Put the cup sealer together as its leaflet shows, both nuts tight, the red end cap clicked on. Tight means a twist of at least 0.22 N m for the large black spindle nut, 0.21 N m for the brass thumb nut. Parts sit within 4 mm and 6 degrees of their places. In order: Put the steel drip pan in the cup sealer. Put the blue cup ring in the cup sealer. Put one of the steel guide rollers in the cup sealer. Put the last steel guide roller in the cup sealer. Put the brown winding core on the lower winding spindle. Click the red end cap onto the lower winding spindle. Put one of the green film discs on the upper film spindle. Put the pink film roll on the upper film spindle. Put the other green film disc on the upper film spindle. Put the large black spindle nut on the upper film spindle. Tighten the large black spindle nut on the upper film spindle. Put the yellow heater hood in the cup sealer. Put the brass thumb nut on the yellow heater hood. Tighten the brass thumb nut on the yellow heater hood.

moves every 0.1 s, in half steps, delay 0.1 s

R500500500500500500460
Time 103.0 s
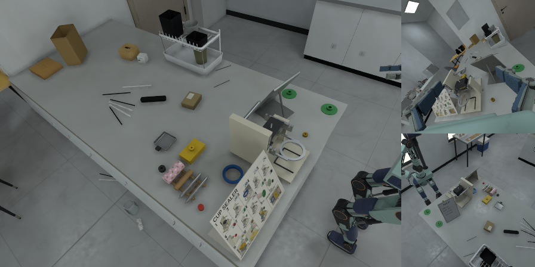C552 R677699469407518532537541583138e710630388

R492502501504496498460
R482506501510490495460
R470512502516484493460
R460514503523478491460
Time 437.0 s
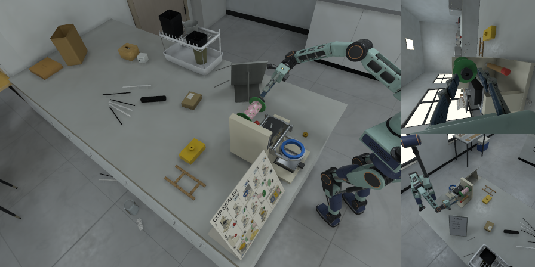C552 R556744503433519428489593534056e661689501

R496488530536504500500
R496488530536504500500
R498488532536506502500
R498488534536506502500
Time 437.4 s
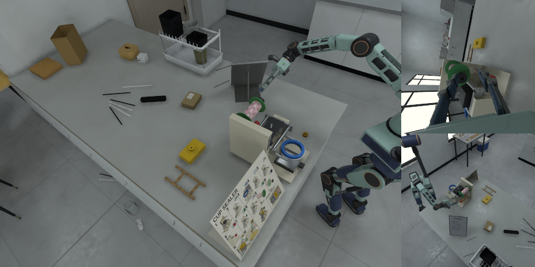C552 R555742509431537437490581558056e662680497

R496486536536504500500
R496486538536504500500e498464470
R496484538536504502500
R497484540536506500500
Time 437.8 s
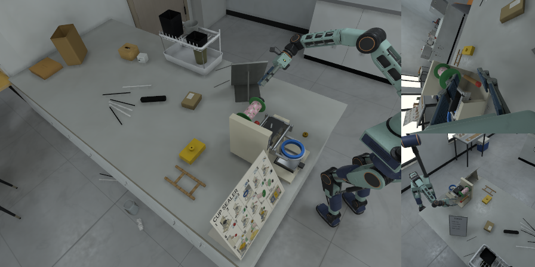C552 R555739518429553454492559580056e663672492

R497484542536506500500
R495482542536504502500
R495482546536504502500
R497482546536506500500
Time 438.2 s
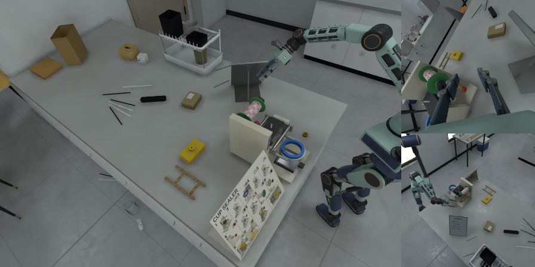C552 R554735527427562472494535593056e664665487

R497482548536506500500
R497482548536504500500
R495482548536504502500
R495484550536506502500
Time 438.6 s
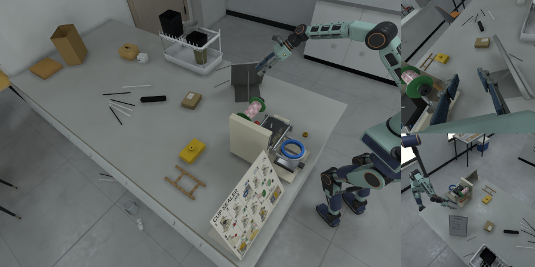C552 R553731537426566492497509600056e664661482

R497486552536506502500
R497490550536504500500
R497492548536504500500
R497494546534506502500
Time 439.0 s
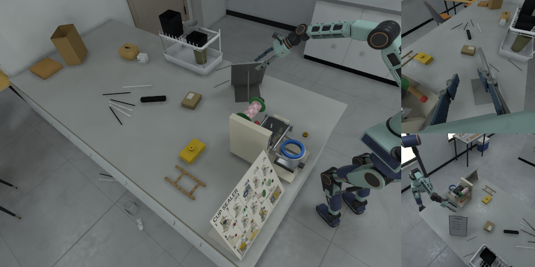C552 R552729547425565510500485599056e664659480

R497498542532506502500
R498500534526504502500
R499502522516502501500
R499500510508502501500
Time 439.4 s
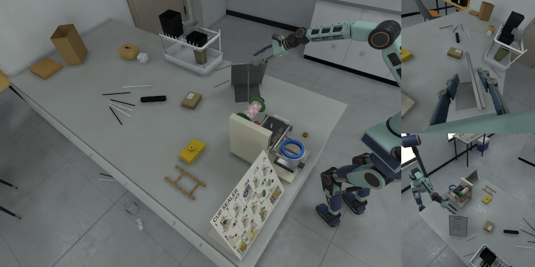C552 R552728557425559530504459591056e665658480

R500500502
hold
hold
hold
R500500500
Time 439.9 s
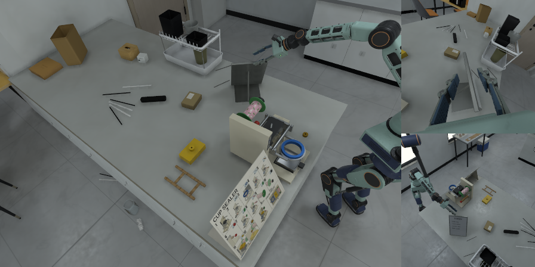C552 R552728559425558532504456590056e665659480

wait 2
R491518509
R481536519
R472552526
R472552526
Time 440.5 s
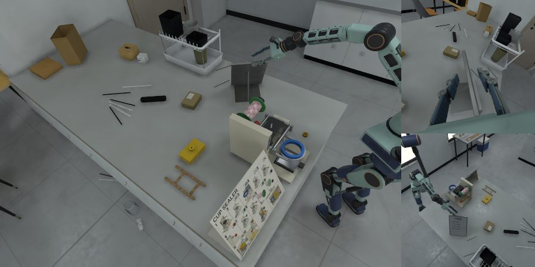C552 R550732561425558532504456590056e663662482

R476548525
R479540521
R485530515
R489522509
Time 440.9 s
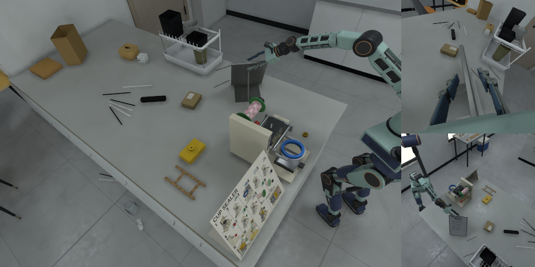C552 R544742566425558532504456590056e657672488

R496512506
hold
hold
R500500500500498500460
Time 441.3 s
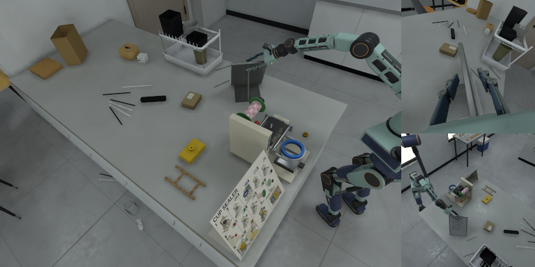C552 R543746568425558532504456590056e656676489

R500500500500498500460
R500500500500500500460
R500500498500500500460
R498500500500500500468
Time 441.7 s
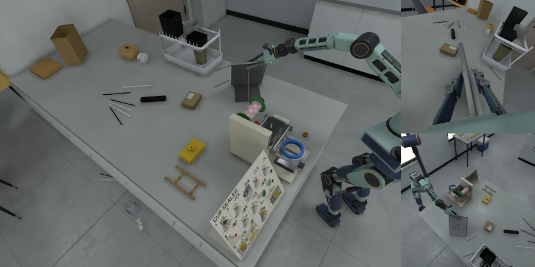C552 R543745568425558532504456590024e656676489

R500500500
hold
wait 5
R500498502
hold
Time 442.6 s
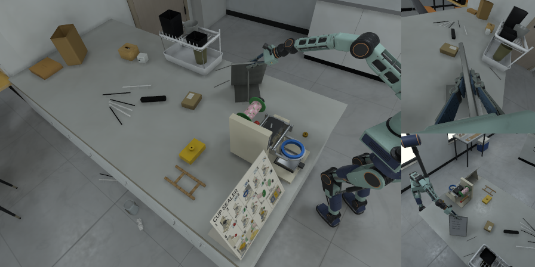C552 R543746568425558532504456590013e656676489

hold
hold
R511484491502496500500
R523468477502490500500
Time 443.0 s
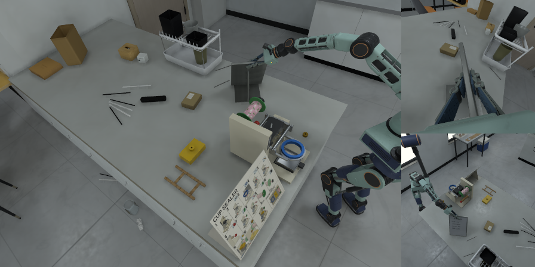C552 R543745567425558531503456590013e656676489

R536456464500486500500
R543458455502482500500
R547476447502476500500
R552490443502474500500
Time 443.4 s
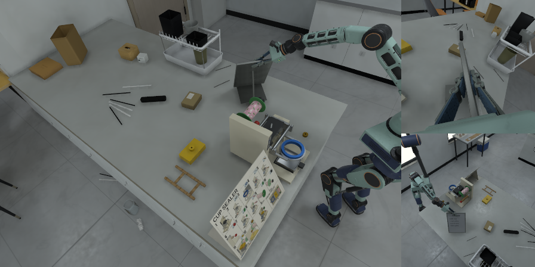C552 R551739559422558522493456590014e665667489

R556494439502474500500
R554494437502472500500
R556494437502472500500
R556496439502474500500
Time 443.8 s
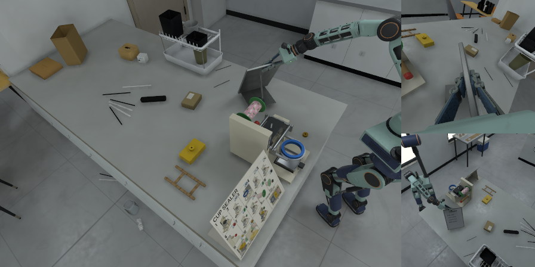C552 R563739546419558506475456587014e679660491

R556496437502474500500
R554494437500472500500
R554494437500472500500
R554496439502474502500
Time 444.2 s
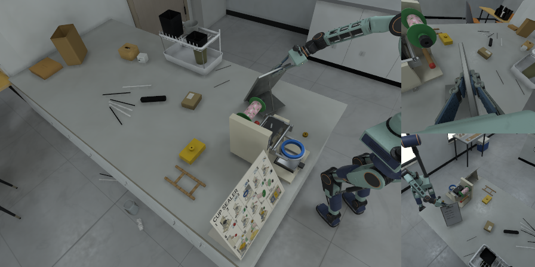C552 R575739533419558490459457580014e688655490

R547502447504478502500
R541510454502480500500
R530516464500484500500
R524518473502490502500
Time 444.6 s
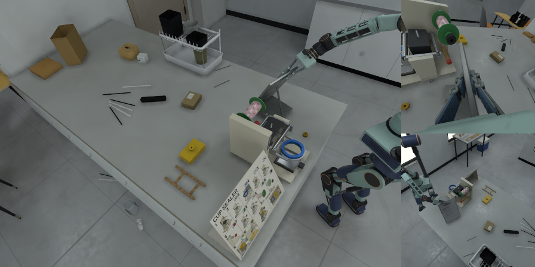C552 R584741522422558477447457573014e694652489

R517516483502494502500
R511512487
R507510490
R506506492
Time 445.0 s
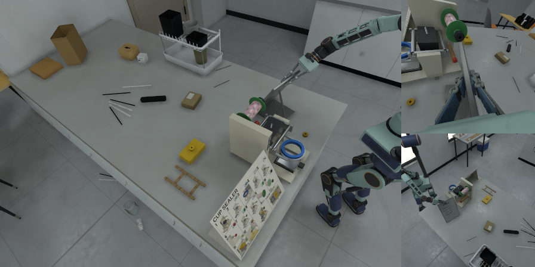C552 R587744518423558475444457571014e696652490

R506504496
hold
hold
R500504500498500500540
R500504500500500500540
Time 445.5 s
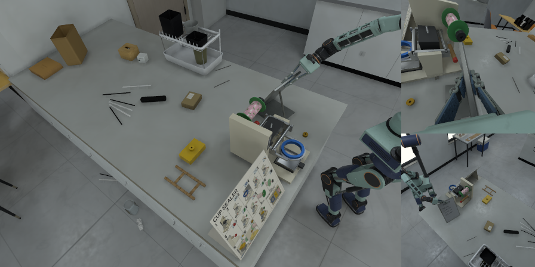C552 R588745517422558475445455570013e697652490

R500504502500500498540
R500500500498500498535
hold
hold
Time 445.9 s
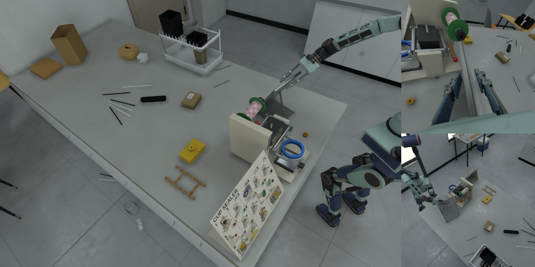C552 R588745517423558475444456570046e696652490

R502498500
R514478497
R528456496
R538442494
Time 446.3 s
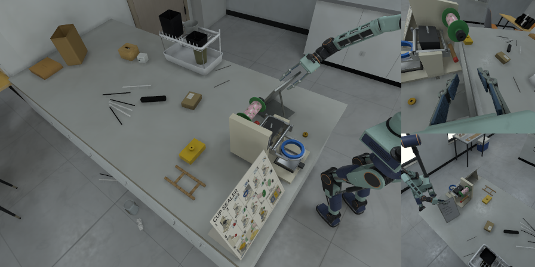C552 R589745517423558475444456571056e697651488

R542438495
R536448494
R526462496
R512480499
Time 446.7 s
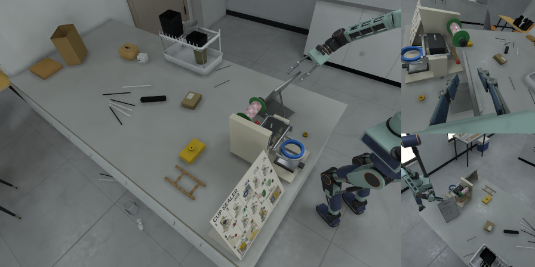C552 R598731516422558475445456571056e702643479

R504494500
hold
hold
hold
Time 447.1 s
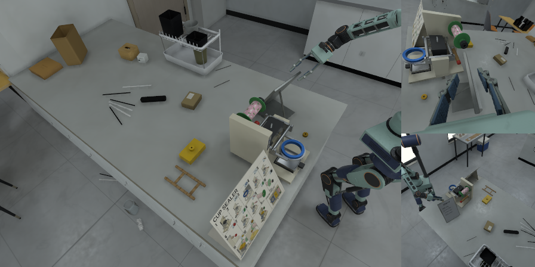C552 R600729516423558475444456571056e703642477

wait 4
R509488515500502502506
R522476531498506502500
R535466548496510500500
R540462559494512500500
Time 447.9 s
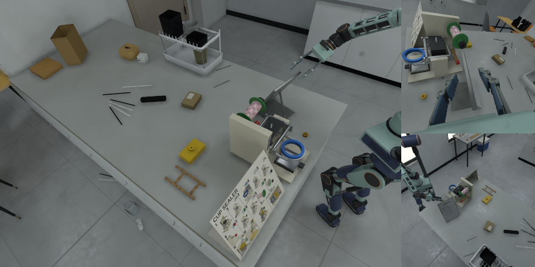C552 R602726519422557476446456572062e704642476

R544462567492514501500
R544470569492516501500
R540480569492518501500
R534490564492516501500
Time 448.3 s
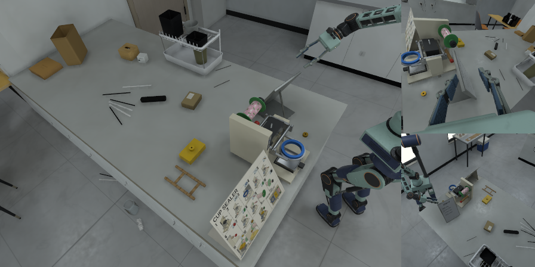C552 R610719531420556481453460578062e707642477

R527500554494514502500
R516504535496510502500
R507504516498506500500
hold
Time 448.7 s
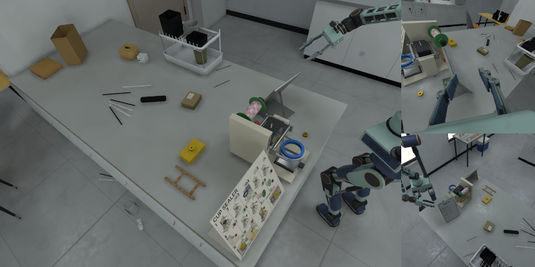C552 R617717544417555487462464585062e709644480

hold
hold
hold
B499501499
B495504491
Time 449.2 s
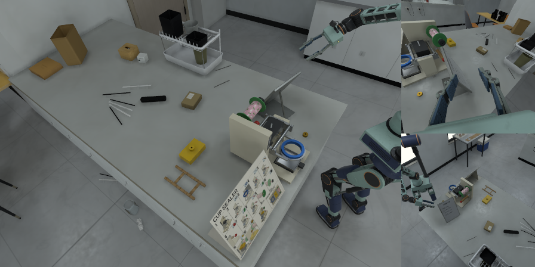C552 R617717545417555488464464586062e709644480

B487510477
B477518461
B469525448
B464530438
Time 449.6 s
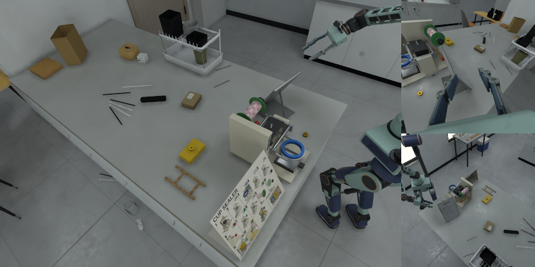C552 R623718545417555493469464588062e711644474

B462532433
R500500500 B461533431
B463531435
B468527443
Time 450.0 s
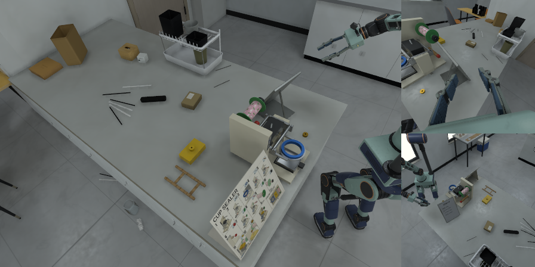C552 R639717541417555508485464592062e713644453

B474522453
B481515467
B490508483
B497503496
